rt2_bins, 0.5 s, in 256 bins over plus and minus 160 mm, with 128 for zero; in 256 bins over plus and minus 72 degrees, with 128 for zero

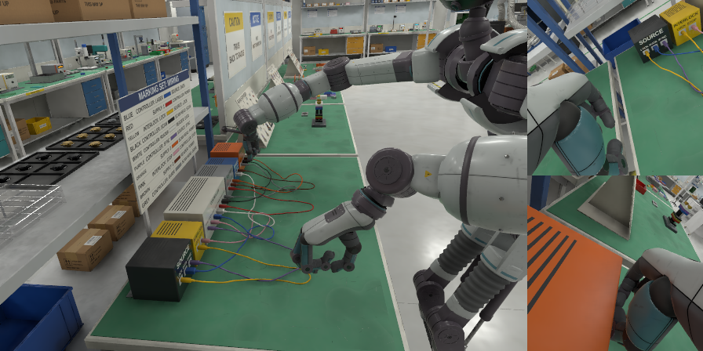R 805 -493 43, 0 0 -100, -14 -99 0, 0, tips 24 49 133, 28 69 135, 8 54 91. L 488 496 186, 0 1 -100, -99 -17 0, 10, tips 24 -37 133, 26 -80 135, 8 -54 93. Base. Camera 508 1109 675, 14 -90 -40, -99 -13 -5

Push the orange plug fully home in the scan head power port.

0 135 128 128 128 128 128 255 127 129 128 128 127 128 128 128 127 128 128 128 128 128 128 234 128 128 128 128 128 128 128 128 128 128 128 128
